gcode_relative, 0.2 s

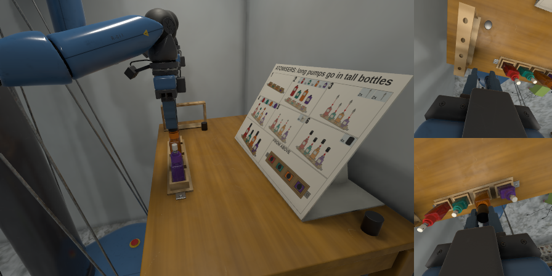R 330 -44 147, 0 0 -100, -10 -100 0, 26. L 355 237 192, 0 0 -100, 8 -100 0, 27. Base. Camera 341 -562 315, 14 91 -40, 98 -18 -5

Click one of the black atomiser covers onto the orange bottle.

T1 G91 G1 X-0.1 Y0.0 Z-3.0 A0.0 B0.0 C0.0 S0.8
